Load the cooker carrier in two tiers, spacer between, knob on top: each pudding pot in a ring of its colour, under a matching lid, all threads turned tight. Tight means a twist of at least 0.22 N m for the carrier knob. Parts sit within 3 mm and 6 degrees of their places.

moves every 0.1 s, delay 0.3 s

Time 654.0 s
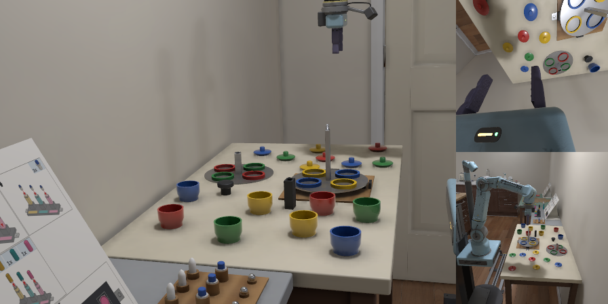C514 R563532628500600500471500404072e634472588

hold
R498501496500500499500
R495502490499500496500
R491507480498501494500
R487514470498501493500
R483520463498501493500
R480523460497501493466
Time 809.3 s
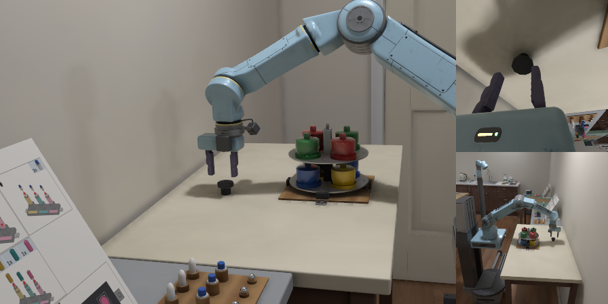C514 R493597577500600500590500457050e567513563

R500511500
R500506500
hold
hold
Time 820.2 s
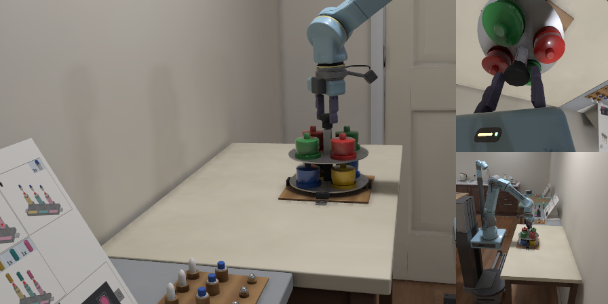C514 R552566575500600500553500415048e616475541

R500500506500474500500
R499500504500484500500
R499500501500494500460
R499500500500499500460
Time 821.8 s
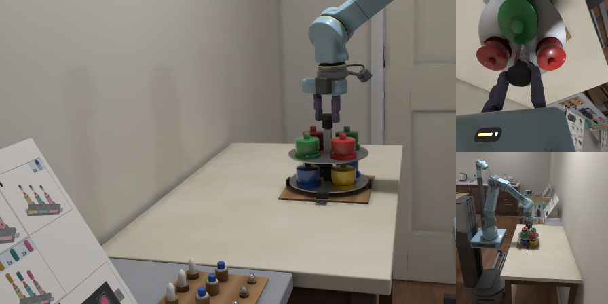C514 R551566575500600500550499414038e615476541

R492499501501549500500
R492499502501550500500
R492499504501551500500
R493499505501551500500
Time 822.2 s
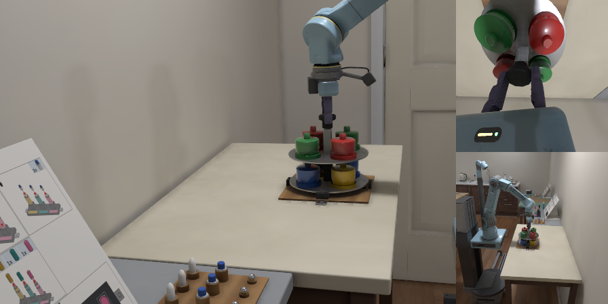C514 R548566575500600499478499402038e611476540

R494499507501552500500
R496499508501554499500
R497499509501554499500
R499499509501554499500
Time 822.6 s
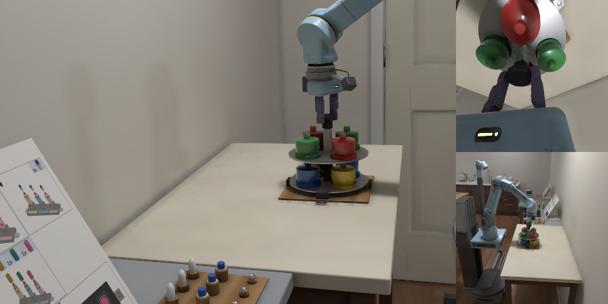C514 R545566577499600499416499446038e608477540

R501499509501554499500
R503499508500555499500
R504499508500554499500e497500499
R506499507500555499500e499500499
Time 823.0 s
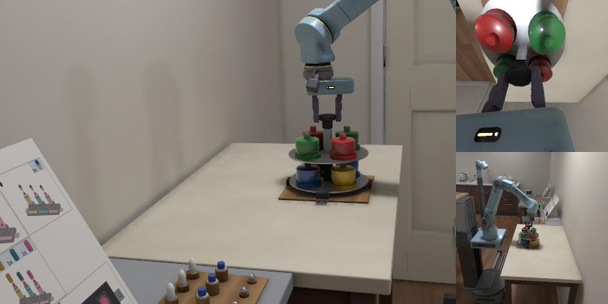C514 R544566581499600500403499525038e605477538

R507499505500554500500
R508499503500554500500
R508499502499554500500
R508499500499551500500
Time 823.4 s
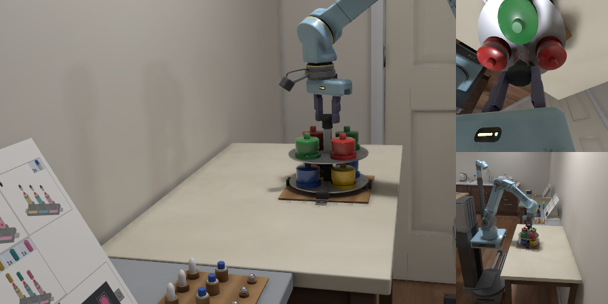C514 R547566584500600501453499588038e604477537

R507499499500546500500
R506499498500538500500
R504499498500528500500
R502499499500515500500
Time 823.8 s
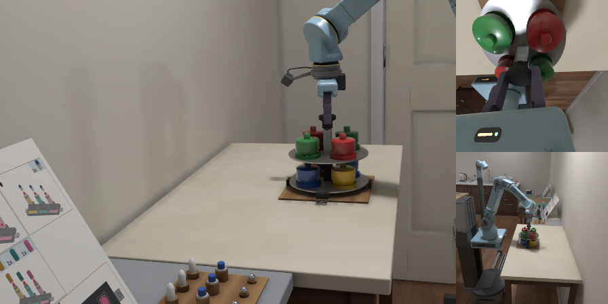C514 R551566584500600501529499596038e604477534

hold
hold
R500499500500500500510
R500499500500500500509
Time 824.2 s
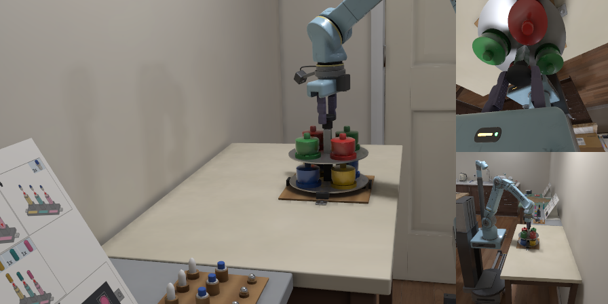C514 R552566583500600500560499580038e604476532

hold
hold
R500500500
R500500501499495500500
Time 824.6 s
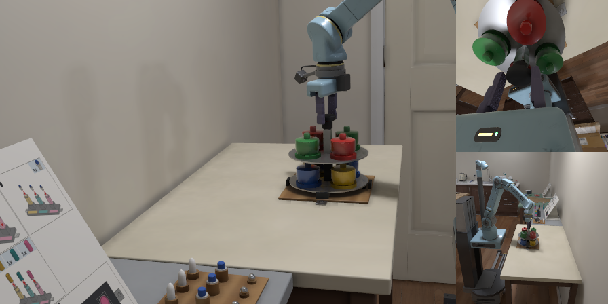C514 R552566584500600501560499580047e604476532

R499500503499487500500
R497500505500477500500
R495500504500468500500
R492500502500459500500
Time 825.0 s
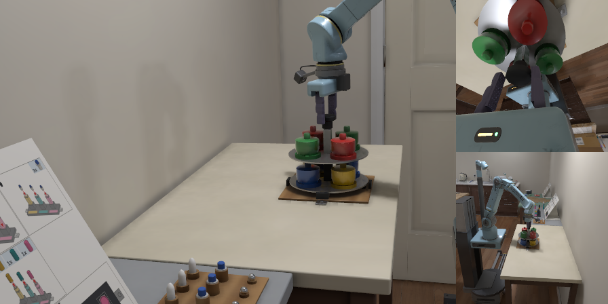C514 R552566584500600500552500585048e604476533

R490500501500451500500
R489500499500447500500
R490500497500446500500e502502510
R491500495500446500500
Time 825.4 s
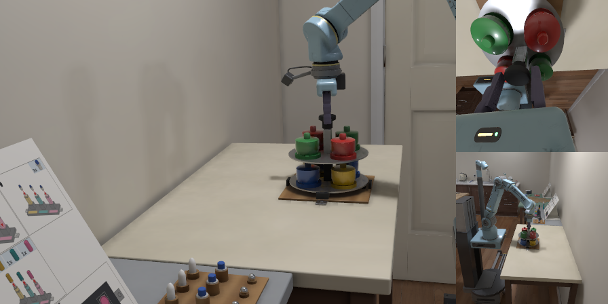C514 R549566585500600500494500600048e603477536

R492500493499446500500
R493500491499446500500
R495500490500446500500
R498500490500446500500
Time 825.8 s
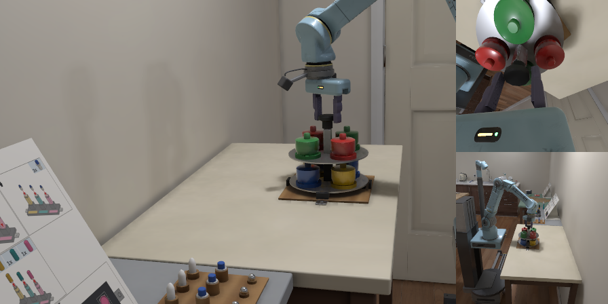C514 R545566583500600500423500564048e604478539

R500500489500446500500
R502500490500446500500
R504500490500446500500
R506500491500447500500
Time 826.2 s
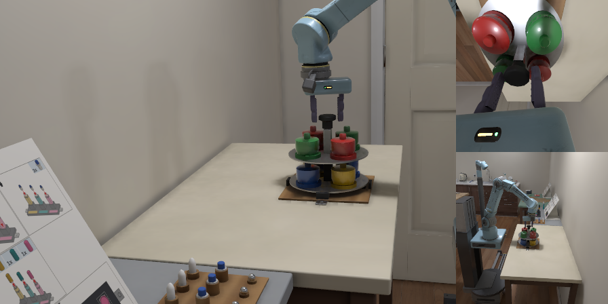C514 R543566579500600500400500497048e605478540

R508500492500448499500e511497503
R508500494500449499500
R509500497499450500500
R509500498499451500500
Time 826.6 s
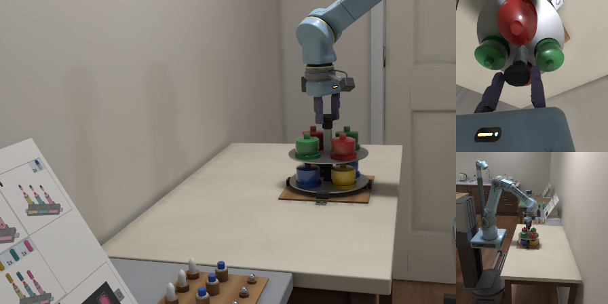C514 R546566575500600500441500419048e610476540

R510500500500451500500
R510501501500451500500
R510500503500451500500
R508500505500451500500
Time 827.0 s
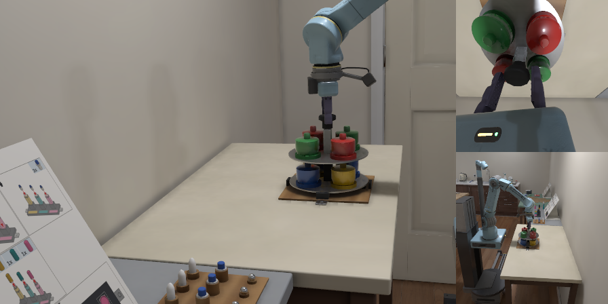C514 R550566574500600500513500401047e614475540

R507500507500454499500
R505500507499459499500e507502510
R502500506499467500500
R501500505500476500500
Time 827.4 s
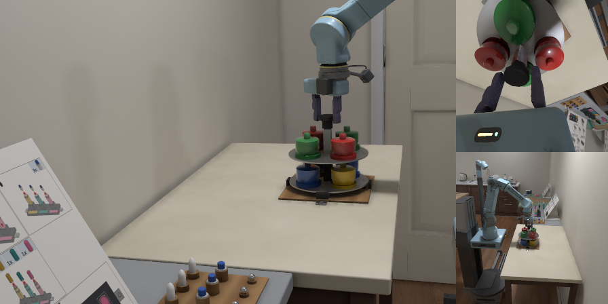C514 R553566576500600500576500435047e617475541

R499500503500486500500
R499500502500495500460
R499500501500500500460
R499500499500501500460
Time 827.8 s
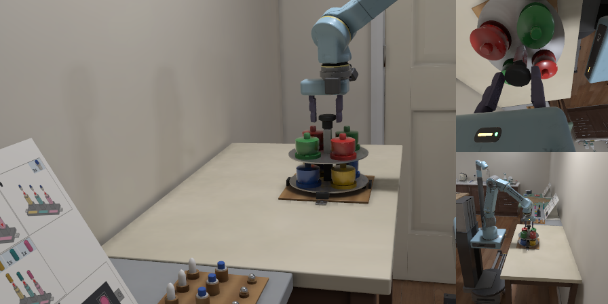C514 R554566578500600500595500468047e618476545

R500500499500500500490
R500500499500501500490
R500500498500510500490
R499500496500522500500
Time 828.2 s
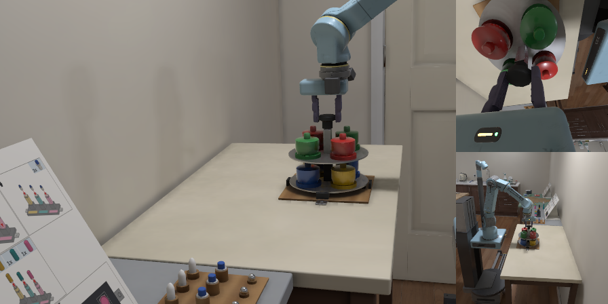C514 R554566578500600500595500468038e618476545

R497500494500534500500
R496500494500543500500
R494500494500547501500
R493500495501549501500
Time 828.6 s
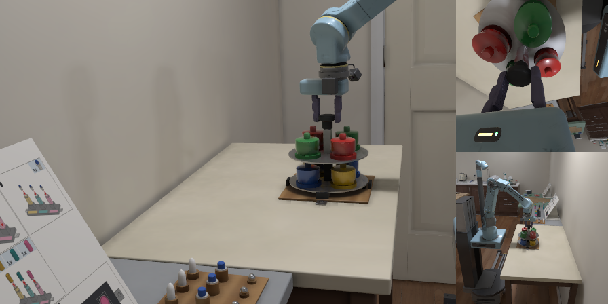C514 R553566577500600500581500441038e617476543

R492500496501549500500
R491500498501549500500
R491500500501550501500
R491499501501550501500
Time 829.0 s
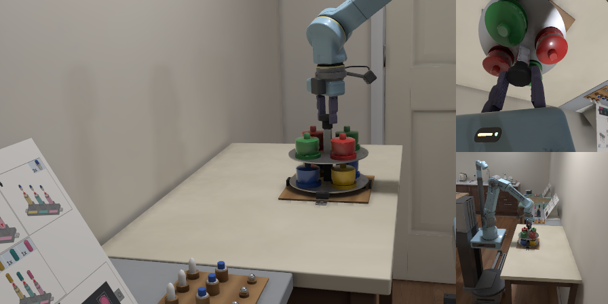C514 R550566575500600499521499402038e614476541

R492499503501549500500
R492499504501550500500
R493499506501552500500
R494499507501553499500
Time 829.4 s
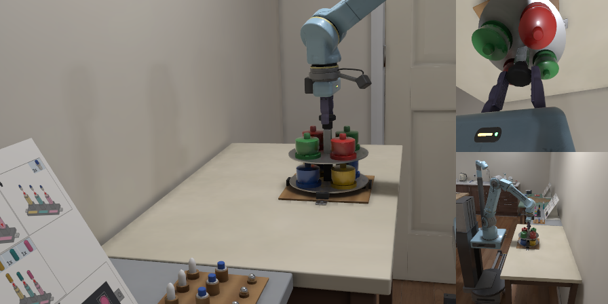C514 R547566575500600499448499414038e610476540

R496499508501553499500e493502501
R497499509501553499500e494502501
R500499510501555499500e494502499
R501499509501555499500
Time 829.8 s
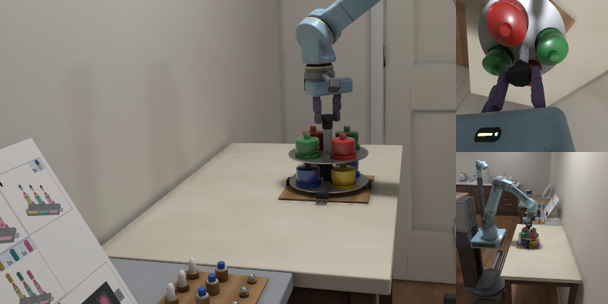C514 R544567578499600499403499477038e607477540

R503499509500554499500
R505499508500554499500
R506499507500554499500
R507499505499554499500
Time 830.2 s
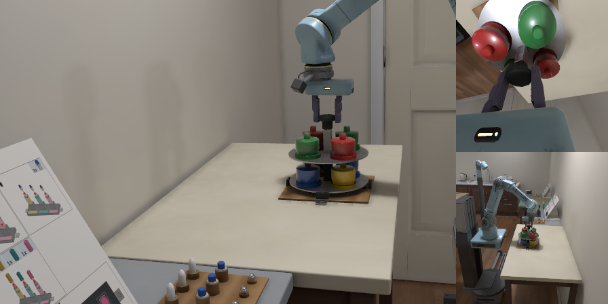C514 R545567582499600500412499548038e605477539

R508499503499554500500
R509499501499553500500
R509499500499551500500
R508499498499545500500
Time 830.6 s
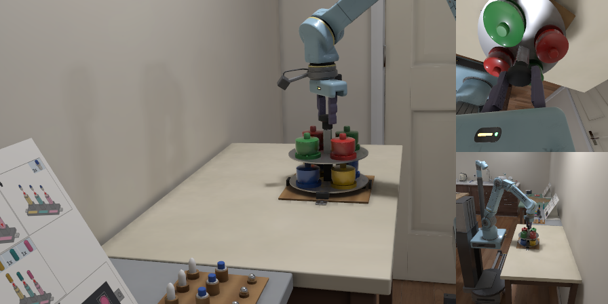C514 R548567584500600501485499599038e603477536

R506499498499536500500
R504499498499525500500
R502499499499512500500
hold
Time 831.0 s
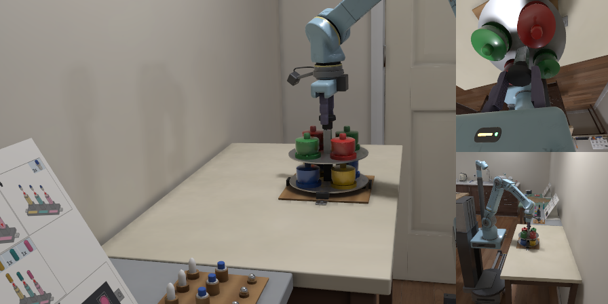C514 R551567584500600501551499586038e603476533

hold
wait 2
R500499500500500500510
R500499500500500500509
hold
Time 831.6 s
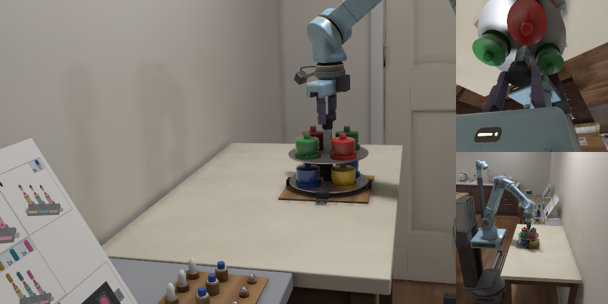C514 R552567584500600500559499580038e603476532

hold
R500500500500497500500
R500500503500489500500
R498500504499480500500
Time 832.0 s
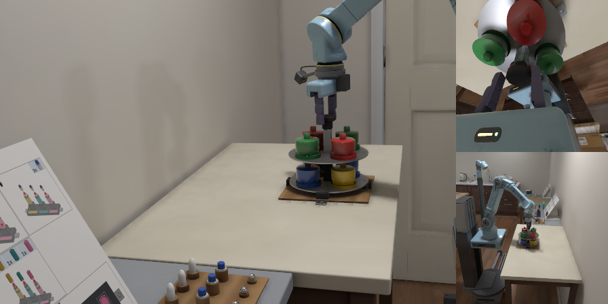C514 R552566584500600500560499580048e603476532

R495500504499471500500
R493500503500462501500e501501509
R491500501500453501500e501502510
R490500500500448500500e499503509
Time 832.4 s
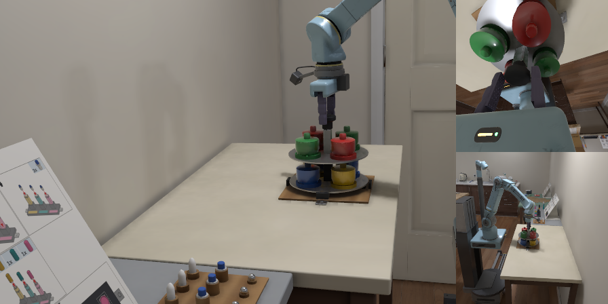C514 R551566585501600500534500594048e603477534

R489500498500447500500e499503508
R490500495500446500500e500502507
R492500493500446500500
R493500492500446500500
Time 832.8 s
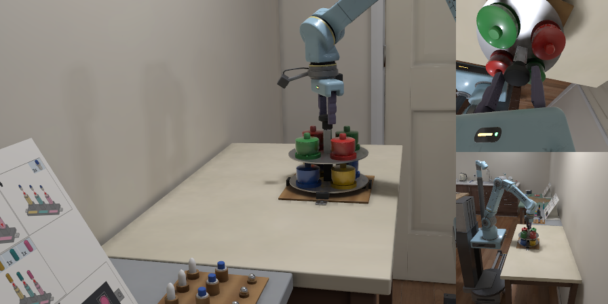C514 R547566585500600500461500592048e603478538

R495500491500446500500
R496500490500446500500
R499500489500446500500
R501500489500446499500
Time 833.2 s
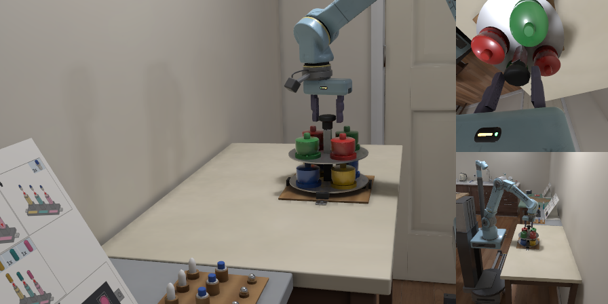C514 R544567582500600500406500533048e604478539

R503500490500446499500
R505500491500446500500e510497503
R508500492499447500500e512497503
R509500494499449500500
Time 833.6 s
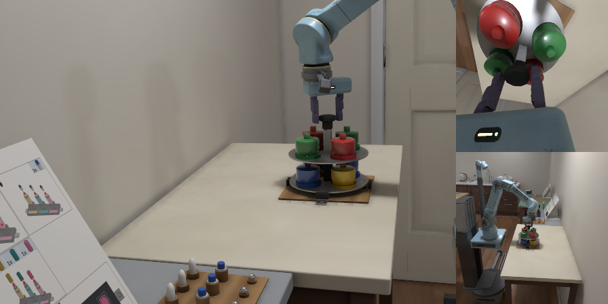C514 R544566577500600500411500454048e607477540

R509501495500450500500
R510500497500451500500
R510500499500452500500
R509500502500451500500
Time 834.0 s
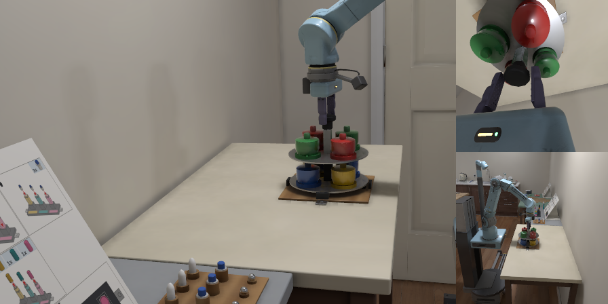C514 R547567574500600500471500404048e611476540

R509500503500450500500
R509500504499451499500e509500507
R508500506499453499500
R505500507500457500500
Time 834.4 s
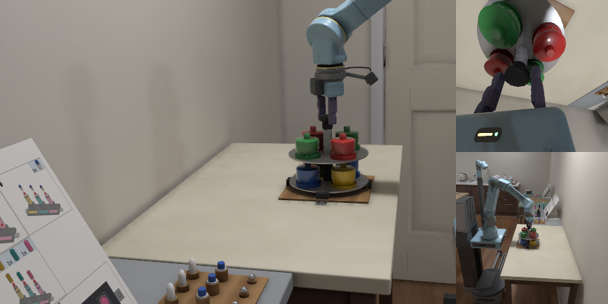C514 R551567574500600500544500410048e615475540

R503500506500464500500
R501500505500473500500
R499500504499484500500
R499500502500493500460
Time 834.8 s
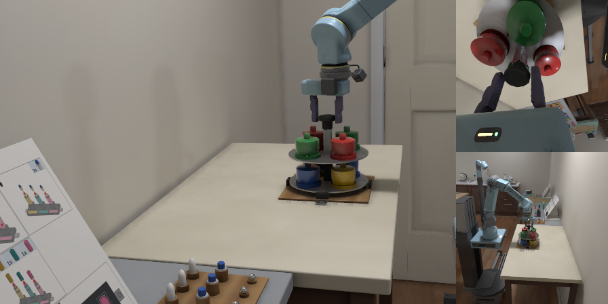C514 R554566577500600500586500449048e617475543

R499500501500499500460
R499500500500500500460
R500500500500500500490
R500500500500500500490
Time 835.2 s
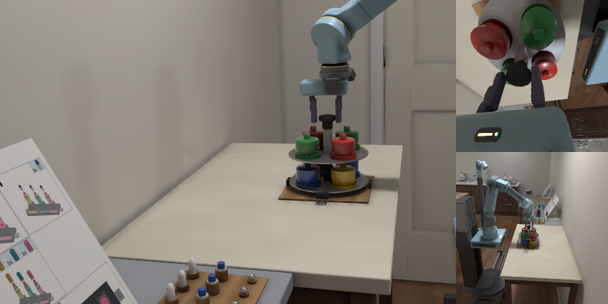C514 R554566578500600500595500468039e618476545

R500500498500508500490
R499500497500519500500
R498500495500530500500
R496500494500540500500
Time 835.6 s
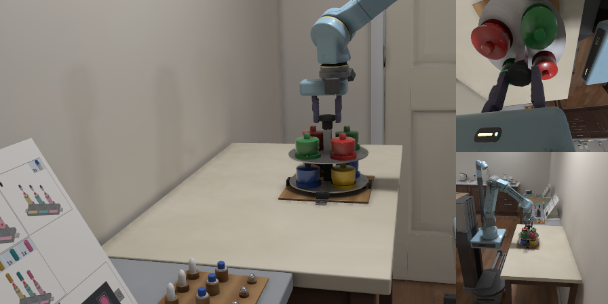C514 R554566578500600500593500464038e618476545

R495500494501546500500
R493500495501549500500
R492500496501549501500
R492500498501549501500
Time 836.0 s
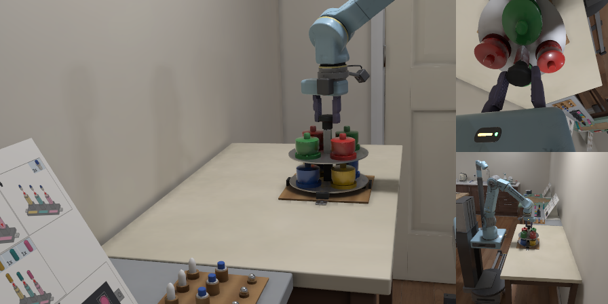C514 R552567576500600500566499425038e616476543

R491500499501549501500
R491500501501550500500
R492500502501550500500
R492500504502550500500e493502500
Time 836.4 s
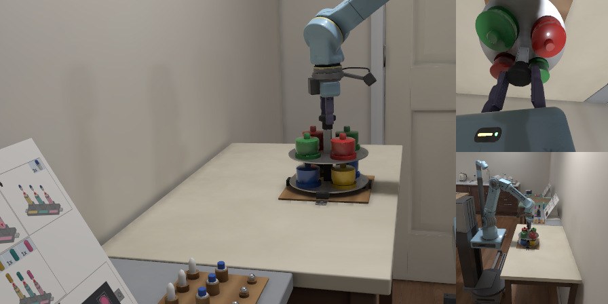C514 R549567575500600499489499401038e612476540

R493500505502551500500e493502501
R494499507501552500500
R495500508501553499500
R497499509501554499500
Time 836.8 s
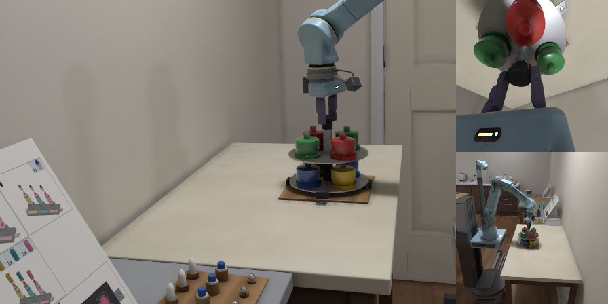C514 R546567576499600499429499429038e609476540

R499499509501554499500
R501499509500555499500
R502499509500555499500
R504499508500555499500
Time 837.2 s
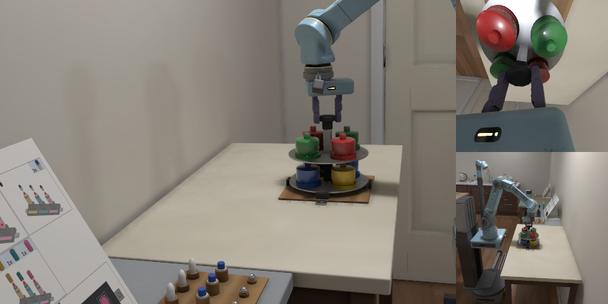C514 R544567580499600500401499512038e605477539

R506499507500554499500
R507499506500554500500
R508499504500555500500
R508499502500554500500
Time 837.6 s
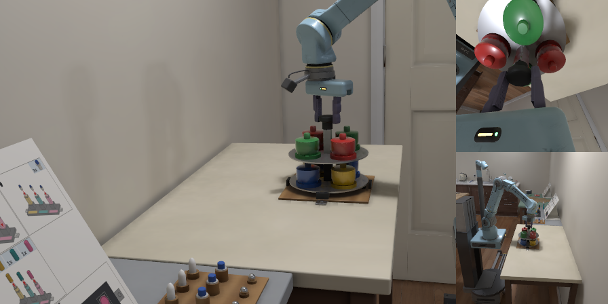C514 R546567584500600501442499581038e603477537

R508499500500551500500
R507500499500546500500e503498496
R506500498500539500500
R504500498500529500500
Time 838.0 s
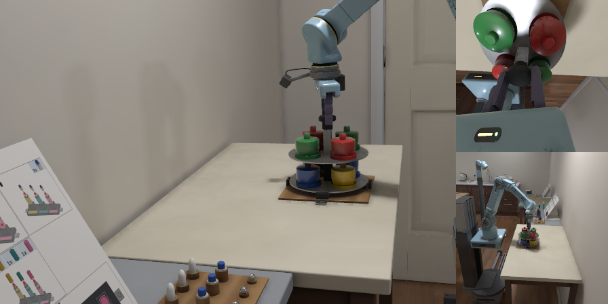C514 R550567584500600501519499598038e603477534

R502499499500516500500
R501499500500505500500
hold
hold
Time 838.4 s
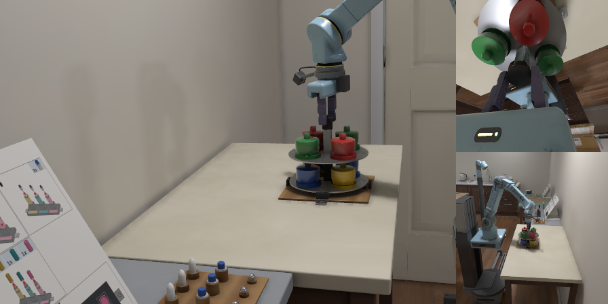C514 R552567584500600500559500581038e604476533

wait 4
R500498501500500500510
R500498501500500500509
hold
hold
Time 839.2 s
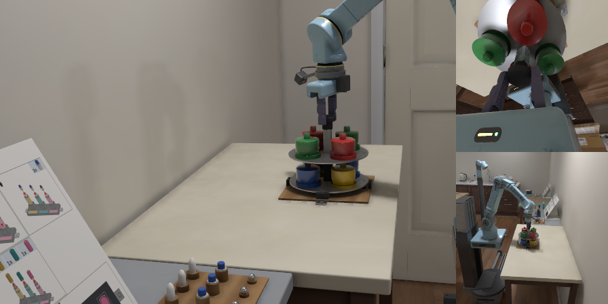C514 R552567584500600500559500581039e604476533

R500501501500496500500
R500501503500488500500
R498500504500478500500
R495500503500469500500
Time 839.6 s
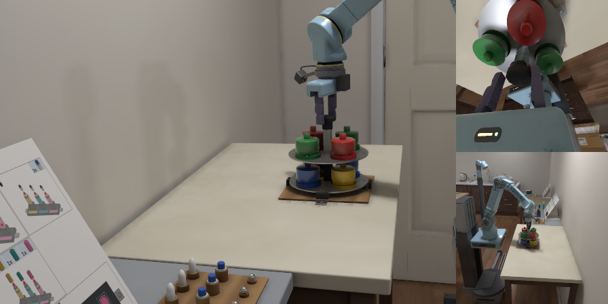C514 R552566584500600500559500581048e604476533

R492500503499460500500
R490500501499452500500
R489500499500447500500
R490500497500447500500
